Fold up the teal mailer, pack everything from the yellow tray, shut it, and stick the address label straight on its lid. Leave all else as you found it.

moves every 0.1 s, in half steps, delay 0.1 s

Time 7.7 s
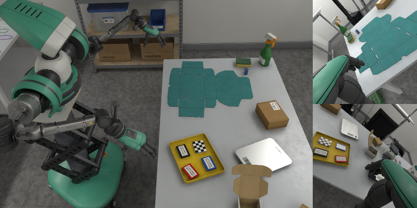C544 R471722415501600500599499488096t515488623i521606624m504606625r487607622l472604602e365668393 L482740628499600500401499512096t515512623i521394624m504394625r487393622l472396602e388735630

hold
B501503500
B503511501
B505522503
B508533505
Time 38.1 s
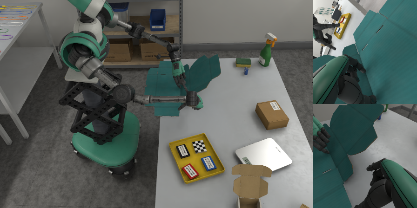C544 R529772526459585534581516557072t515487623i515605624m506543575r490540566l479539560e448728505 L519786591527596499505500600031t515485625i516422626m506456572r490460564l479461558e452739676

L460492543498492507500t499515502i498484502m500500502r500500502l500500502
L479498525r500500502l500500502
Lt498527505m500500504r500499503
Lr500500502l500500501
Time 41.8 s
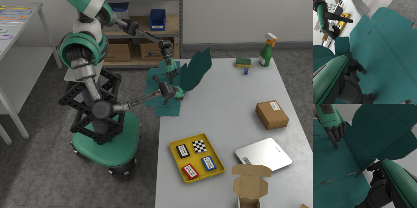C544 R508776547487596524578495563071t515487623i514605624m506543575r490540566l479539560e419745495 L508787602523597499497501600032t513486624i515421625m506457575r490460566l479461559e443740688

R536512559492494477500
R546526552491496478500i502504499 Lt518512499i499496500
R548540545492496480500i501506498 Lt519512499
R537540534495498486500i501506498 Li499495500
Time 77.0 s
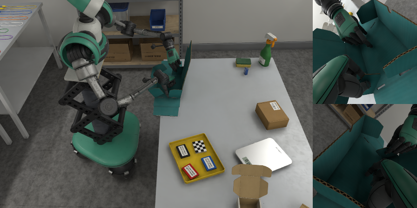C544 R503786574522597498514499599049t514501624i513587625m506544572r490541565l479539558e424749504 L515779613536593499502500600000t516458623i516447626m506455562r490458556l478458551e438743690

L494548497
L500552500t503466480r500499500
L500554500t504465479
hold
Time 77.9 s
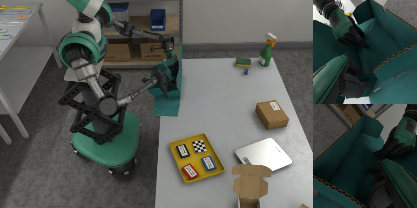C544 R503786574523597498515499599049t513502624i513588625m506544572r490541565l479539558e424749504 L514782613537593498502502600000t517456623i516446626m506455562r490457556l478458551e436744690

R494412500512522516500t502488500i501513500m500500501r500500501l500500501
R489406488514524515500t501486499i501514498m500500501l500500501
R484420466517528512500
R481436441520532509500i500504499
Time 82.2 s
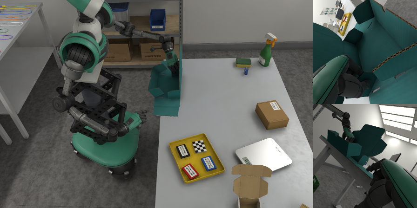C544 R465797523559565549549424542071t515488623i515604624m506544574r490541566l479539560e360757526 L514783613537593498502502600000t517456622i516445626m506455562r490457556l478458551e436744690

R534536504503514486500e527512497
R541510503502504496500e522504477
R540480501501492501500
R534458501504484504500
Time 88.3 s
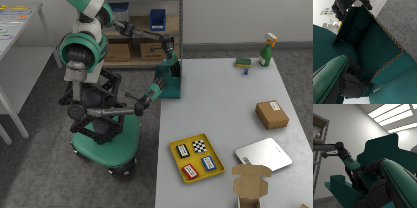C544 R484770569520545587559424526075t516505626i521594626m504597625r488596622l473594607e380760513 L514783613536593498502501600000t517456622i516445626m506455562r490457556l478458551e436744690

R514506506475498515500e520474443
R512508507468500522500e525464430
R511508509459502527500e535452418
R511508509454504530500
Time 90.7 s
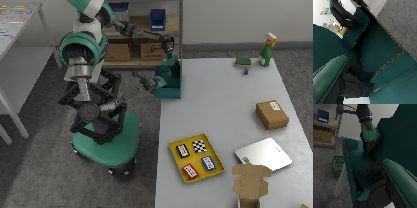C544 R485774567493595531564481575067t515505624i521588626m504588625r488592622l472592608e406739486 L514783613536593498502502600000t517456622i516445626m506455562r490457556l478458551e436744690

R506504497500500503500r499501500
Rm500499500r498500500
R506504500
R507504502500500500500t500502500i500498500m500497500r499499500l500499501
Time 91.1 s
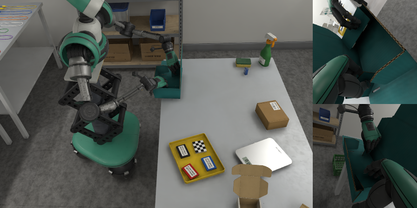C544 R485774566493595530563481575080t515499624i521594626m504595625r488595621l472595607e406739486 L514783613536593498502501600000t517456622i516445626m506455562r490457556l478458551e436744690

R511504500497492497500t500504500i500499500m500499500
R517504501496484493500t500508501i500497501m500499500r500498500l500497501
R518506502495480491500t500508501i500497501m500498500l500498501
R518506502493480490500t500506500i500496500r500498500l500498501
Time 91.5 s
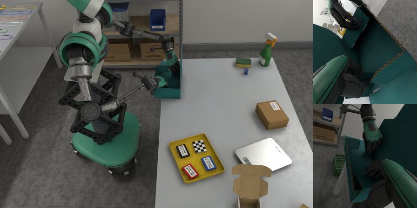C544 R486774566494596528558481579075t515503625i521593626m504593626r488594621l473592608e408740486 L514783613536593498502501600000t517456622i516445626m506455562r490457556l478458551e436744690

R518504502493480490500r500498501
R518504502496480490500t500502500m500498500l500498501
R518504502496482490500t500505500i500496500m500496500r500498500l500497501
R517504503495482491500t500499500i500500499m500498500l500498500
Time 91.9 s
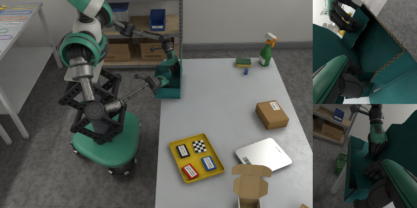C544 R489775566498597523545480587065t515509625i521589626m504591626r488592622l473590609e412741488 L514783613536593498502501600000t517456622i516445626m506455562r490457556l478458551e436744690

R517504503495484491500t500500499i500497500m500495500r500496500l500497500
R518506505495484491500t500501500i500497500m500495500r500495500l500497500
R518506505496480493500t500502500i500495500m500495500r500495500l499497500
R520508503495478494500t500504500m500501500r500495500l499496500
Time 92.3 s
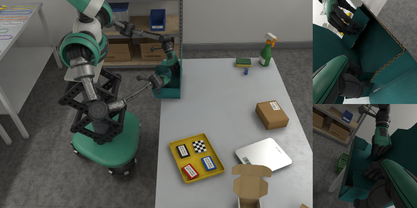C544 R492775567502598520533481593060t515510625i521585626m504586625r488588622l473586609e416741490 L514783613536593498502501600000t517456622i516445626m506455562r490457556l478458551e436744690

R521512502492476497500i500496500m500502500r500495500
R523514501490474498500t500505500m500498500r500494500l500497500
R518516499489478500500m500496500 L497538503
R517518498487484501500t500505500i500497500m500495500r500496500l500497500 L497534503
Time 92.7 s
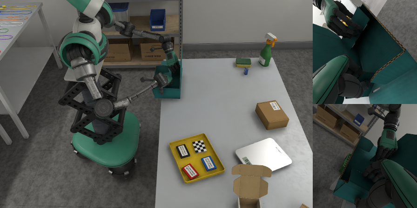C544 R495776567502599515515485598055t515514625i521582625m504586625r488581622l472582609e423742494 L514783613536593498502501600000t517456622i516445626m506455562r490457556l478458551e436744690

R513520496487492501500t500505499i500496499r500497500 L497528503
R511522495487498501500 L497522503
R507526493486500502500t498504499i499496500 L499518501
R507528490486500502500t498504500 L499512499
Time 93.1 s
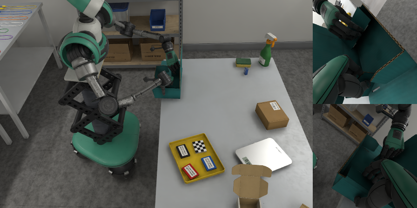C544 R497778567502600509507491599051t517516624i522582625m504583626r488578621l472579609e427741496 L514783613536593499502501600000t517456622i516445626m506455562r490457556l478458551e436744690

R507532490484502504500i499496501 L499508499
R507534488483502502500 L499504499
R506538486480502502500 L500504497
R506540486480502502500t499503499r500499500
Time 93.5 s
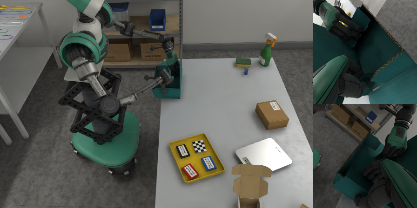C544 R497777567501600504506496600051t516516625i523582625m504583626r488578622l472579609e429740497 L513782614535594499502500600000t517456623i516445626m506455562r490457556l478458551e436744690

R505544485477504502500
R503544483477502502500r500499500
R503544480479502504500r499500500
R504548477477504505500
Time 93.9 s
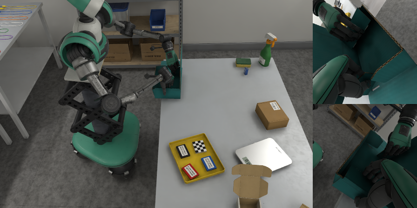C544 R498778567502600497505503600052t516516624i522584625m505583624r488580621l472579609e431740498 L513782614535594499502500600000t518456623i516445626m506455562r490457556l478458551e437744690

R504550477479504506500
R504552475480502505500m499497501
R502552473484502504500
R502554470489502505500
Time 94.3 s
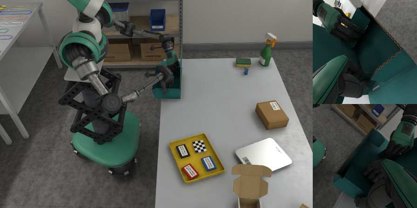C544 R498778567502600493504507600053t516516624i522584625m505583624r488581621l472579609e432739499 L513782614535594499502500600000t518456623i516445626m506455562r490457556l478458551e437744690

R502554470491502505500
R502554470494502505500r500499501
R501552469501504504500r500499501
R501548469507504504500
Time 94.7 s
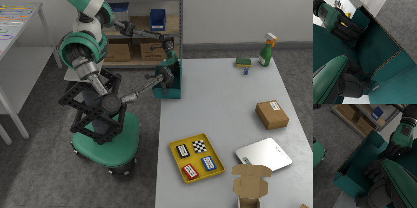C544 R498778566502600498502502600053t516517624i522586625m505584624r487582621l472579609e431740498 L513782614535594499502500600000t518456623i516445626m506455562r490457556l478458551e437744690

R501546472510504505500r500499500
R499542476511504503500
R499538476514504503500r500499500
R501534477516502502500
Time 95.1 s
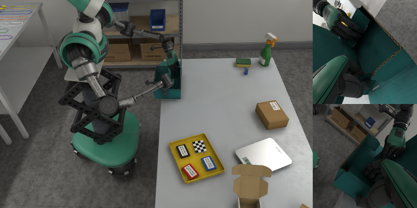C544 R498779565502599513503487599053t516519624i522588625m504586624r487584622l472579609e426741496 L513782613535594499502500600000t518456623i516445626m506455562r490457556l478458551e437744690

R499530482516502502500r500499500
R499526484513502502500
R499524490493502504500i499490500
R500524497472502505500r501499500
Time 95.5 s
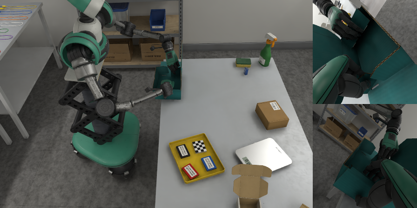C544 R498781563502596529503471596053t516519624i522588625m504587625r487585622l472579609e422744496 L513782613534594499502500600000t518456623i516445626m506455562r490457556l478458551e437744690

R499526499457502504500
R499530499455502504500
R500536497453502506500r500499500
R500540494455502504500
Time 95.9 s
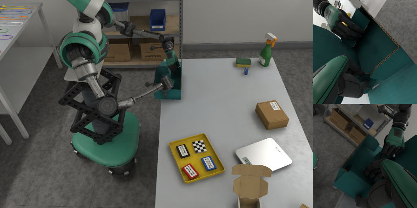C544 R498780564502599511503489599053t515518624i521586625m504585624r488584621l472579609e427741496 L513782613534594499502500600000t517456623i516445626m506455562r490457556l478458551e437744690

R499544490465502503500
Rr500499500
R499516493t500504500i501495500m500497500
Rt500506500i500495500m500497500r500499500
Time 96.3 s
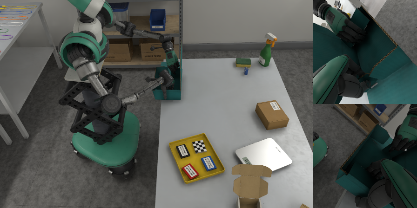C544 R498784563501600491503509600049t515517624i520581625m504581625r488584621l473582609e430740498 L513782613534594499502500600000t517456623i516445626m506455562r490457556l478458551e437744690

R500500500500500500500t500507499i500494500m500497500r500499500
Rt501509499i500493500m500497500 L501504501
Rt501511499i500492500m500497500r500498500
Rt501512498
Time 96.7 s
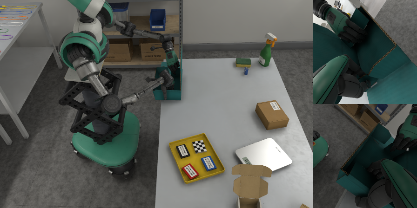C544 R498785563501600491503509600046t515518624i520580625m504577625r488583621l473581609e431740498 L513782613534594499502500600000t517456623i516445626m506455562r490457556l478458551e437744690

R500500500t501514498i500491500m500498500r500498500l498498500
Rt501515497i501490499m500498499r500498500
Rt501516497m500498500r500498500
Rt501518497i501490499m500498500r500498500l498497500
Rr500498500
Rt501508499i500495500r500499500l499498500 L501508501
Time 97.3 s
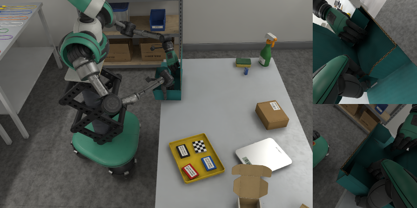C544 R498785563501600490503510599042t516518624i521578625m504573625r488579622l473581609e431740498 L513782613534594499502500600000t517456623i516445626m506455562r490457556l478458551e437744690

Rt500499500i499500500m500501500r500501500l500501500 L501514501
Rt500499500i500501500m500502500r500503500l500502500 L500522503
Rt500499500i500501500m500503500r500504500 L501528504
Rt500499500i501501500m500503500l500502500 L501534504
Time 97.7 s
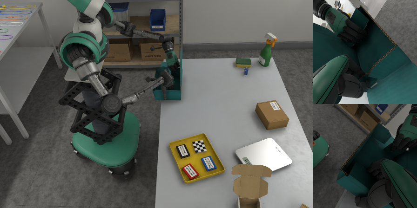C544 R498784563501600490503510599046t515516625i520581625m504573625r488579622l473582609e431740498 L513783613535594499502501600000t517456623i516445626m506455562r490457556l478458551e436744690

Rt500501500i500499500m500501500r500499500l499500500 L501540504
Rt500497500i500502500m500504500r500501500l500503500 L501542504
R503504500501502501500t501500500i500499500m500501500r500498500l500501500
R504504502504504502500t500495500i501504500m500506500r500503500l500503500
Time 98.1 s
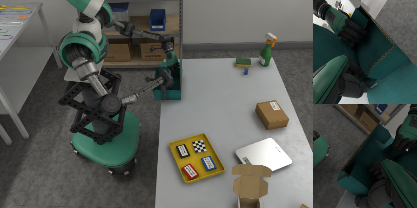C544 R497784563501600491504509599049t515516625i520583625m504576625r488581622l473583609e431740498 L513783612536593498502501600000t516456623i516445626m506455562r490457556l478458551e436744690

R506500503507504502500t500499500i501500500m500502500r500499500l500501500
R505498506507502502500t500494500i501506500m500507500r500505500l500502501
R505500506506502500500t500499500i500500501m500502501r500501500
R507500507506502500500t500494500i500504501m500506501r500506500l500501501
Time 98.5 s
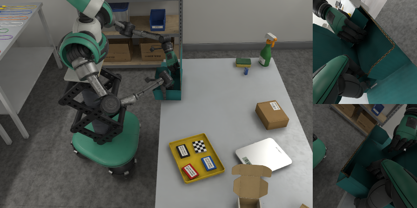C544 R497784564500600494506506600056t515512625i521585625m504581625r488582622l473586609e430740498 L513783612536593498502501600000t516456623i516445626m506455562r490457556l478458551e436744690

R505500506507502502500t500498500i500498500m500501500r500501500l500502500
R505500506507502502500t500494500i500503500m500506500r500505500l499504499
R505500506506502500500t500498500i500500499m500502500r500501500l500502499
R505498506506502500500t500493500i500505500m500506500r500505500l500504498
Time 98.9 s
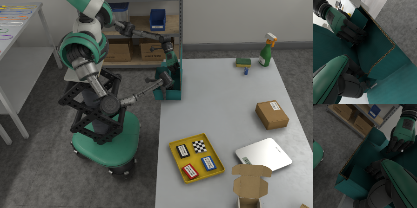C544 R497784565500600499507501600063t515507625i521587626m504586625r488587622l473589609e429741498 L513783612536593498502501600000t516456623i516445626m506455562r490457556l478458551e436744690

R505498506506502500500r500504500l500503499
R505500506504502502500t500495500i500503500l500502500
hold
Rl499500500
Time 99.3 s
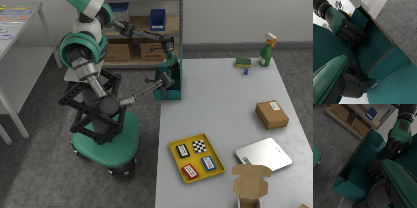C544 R498783566500600503509497600076t515500624i521591626m504591625r488591622l473593608e428742498 L513783612536593498502501600000t516456623i516445626m506455562r490457556l478458551e436744690

R504502502500500500500l500501500
Rt500502500
Rt499500500i500502500m500502500r500502500l500502499
R506494500506500500500
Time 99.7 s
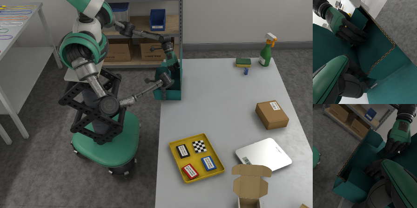C544 R498783566500600504509496600077t515499624i521591625m504591625r488592622l473593608e428742498 L513783612536593498502501600000t516456623i516445626m506455562r490457556l478458551e436744690

R503482497517500501500r500502500
R502476493523502498500t500501500
R502478493523502498500m500499500r500499500l499501500
R503480494521500499500t501502500i500499500r500498500
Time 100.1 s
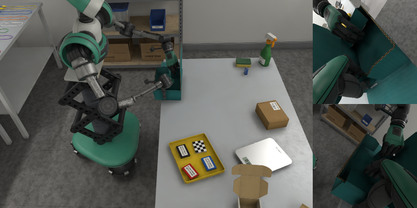C544 R497779566501599513509487599079t514499624i521593625m504593625r487594622l473592608e426742496 L513783612536593498502501600000t516456623i516445626m506455562r490457556l478458551e436744690

R503484494517500501500t501507501i500496500m500498500r500496500l500499500
R506488495511500500500t500503500i500498500m500497500r500498500
R504494496508500500500t500506500i500497500m500498500r500496500l500498501
R506498497t500516500i500492501m500495500l500498501
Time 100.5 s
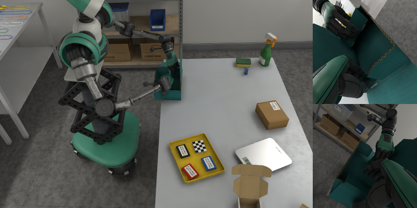C544 R497775565502597525509475596072t515504625i521590625m504591625r488591622l473591608e423742495 L513783612536593498502501600000t516456623i516445626m506455562r490457556l478458551e436744690

R506500497503500500500t502530497i500484500m500491499r500495500
R506500497t502530496l500496501
R506500500503500500500t502531494i500488498m500494499
R506502503t501522496m500496500r500498500
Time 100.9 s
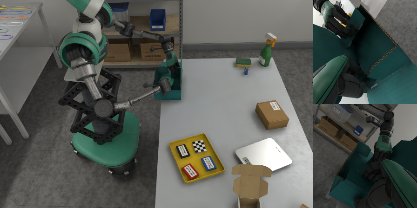C544 R497775564503596528509472596053t516513625i521580626m504583625r488586622l473589609e422742494 L513783612536593498502501600000t516456623i516445626m506455562r490457556l478458551e436744690

R506502503t500515497i500492499m500494500r500494500l499497500
R504502504t499506499i500498500m500498500r500498500l500498500 L503536509
R506502503501500501500t499499500i500501500m500501501l500501500 L501530507
R504504502t498500500i500501500m500499501r500497500l500496499 L503524506
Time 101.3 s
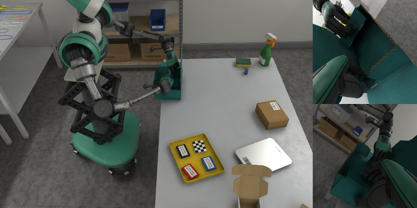C544 R497775563503596529509471595047t516515624i521577625m504579625r488582622l472585610e421742494 L513783612536593498502501600000t516456622i516445626m506455562r490457556l478458551e436744690

R504504499499500501500t498500500m500500501r500499500l500499500 L503516506
R504504499493500501500t499502500r500494500l500496499 L503510506
R504508499487500501500t500508499i500496500m500498499r500493500l500493500 L501504504
R503510500480500502500 L503502503
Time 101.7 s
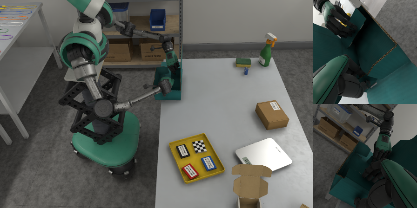C544 R497775563502596528509472596050t515514624i521578625m504579626r488580622l473583610e421742494 L513783613535594499502501600000t516456623i516445626m506455562r490457556l478458551e436744690

R503512500477500502500r500496500 L501502501
R503512500480500502500i499496500m500497500l500498500
hold
Rt500506500
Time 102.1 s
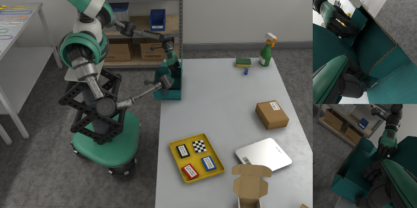C544 R498776563502599515509485598047t516516624i521577625m504579625r488575622l473576609e425741494 L513782613534594499502500600000t516456623i516445626m506455562r490457556l478458551e437744690

Rm500498500
hold
R500512497499500501500
R499508496503502500500
R499502496508502500500t500505499 L501502501
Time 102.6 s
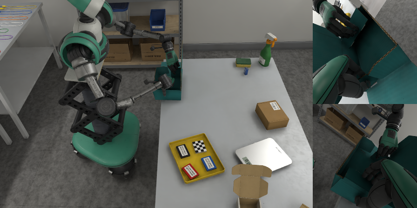C544 R498776563501599515509485598046t516517625i521577625m504579625r488575622l473575609e425740494 L513782613534594499502500600000t516456623i516445626m506455562r490457556l478458551e437744690

R497498497511502500500t500503499i500498499m500498500r500501500l500502500 L503500500
R497494500511502500500t500498500i500501500m500500501r500504500l500506500 L506496500
R497490500513502499500t500497500i500503500m500501500r500506500l500507500 L506494500
R497490500510500499500t500497500 L504496502
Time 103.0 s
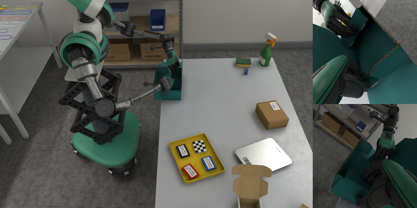C544 R497775563502597522510478597046t515517624i521577625m504579625r488576622l473577609e422741493 L514782613534594499502500600000t517456623i516445626m506455562r490457556l478458551e437744690

R499496499506500500500t500498500m500501500
R499500501t500499500
hold
R499504501497500500500t500504500i500499500r500496500l500496500
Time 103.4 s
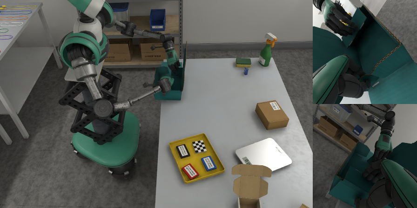C544 R497773563502596527510473596052t515513624i521580625m504580625r488580622l473582609e421742493 L514781613534594499502500600000t517456623i516445626m506455562r490457556l478458551e437743690

R500508500493500501500t501509500i500496500m500498500r500494500l500494500
R501512501487500501500
R500514503484498501500i500496499m500497499
R500514503482498501500t500506499i500496499m500496499r500498500l500498500
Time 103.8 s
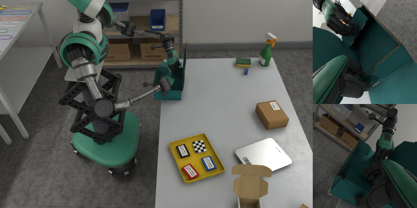C544 R497775563502597523510477597047t515517624i521578626m504580625r488575622l473577609e422741493 L514781613534594499502500600000t517456623i516445626m506455562r490457556l478458551e437743690

R501514501480500502500i500496499m500496499r500498500
R501514499483500502500t500505499i500496500
R500514497489500502500t500506499i500497500
Rm500498501
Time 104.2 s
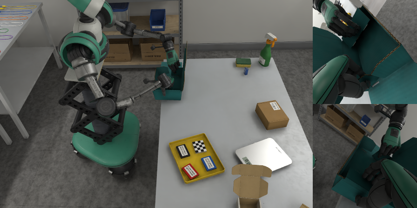C544 R497776563502599511510489599044t515518624i521576625m504578624r488574622l473575609e425740494 L514781613534594499502500600000t516456623i516445626m506455562r490457556l478458551e437743690

hold
hold
R496510498496502501500
R490508498493504501500
